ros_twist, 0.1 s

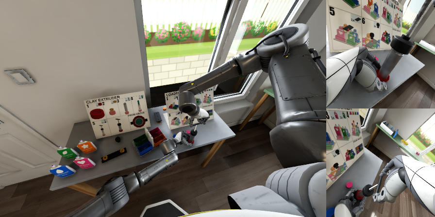R 499 -315 217, -1 0 -100, 6 -100 0, 38, tips 12 12 134, 16 82 135, 7 49 67, -11 47 60. L 501 -312 16, -21 -80 -57, -97 25 0, 26, tips 13 -19 134, 16 -75 135, 7 -48 68, -11 -47 60. Camera 137 -21 744, 70 -16 -69, -22 -98 0

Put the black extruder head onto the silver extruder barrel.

right_twist: {linear: {x: 0.001, y: -0.004, z: -0.013}, angular: {x: 0.00, y: 0.00, z: 0.00}}
right_gripper: {position: 0.022}
right_thumb: {thumb_x: 0.000, thumb_y: 0.000, thumb_z: 0.000}
right_index: {index_x: 0.000, index_y: 0.000, index_z: 0.000}
right_middle: {middle_x: 0.000, middle_y: 0.000, middle_z: 0.000}
right_ring: {ring_x: 0.000, ring_y: 0.000, ring_z: 0.000}
left_twist: {linear: {x: 0.000, y: 0.000, z: 0.000}, angular: {x: 0.00, y: 0.00, z: 0.00}}
left_gripper: {position: 0.011}
left_thumb: {thumb_x: 0.000, thumb_y: 0.000, thumb_z: 0.000}
left_index: {index_x: 0.000, index_y: 0.000, index_z: 0.000}
left_middle: {middle_x: 0.000, middle_y: 0.000, middle_z: 0.000}
left_ring: {ring_x: 0.000, ring_y: 0.000, ring_z: 0.000}
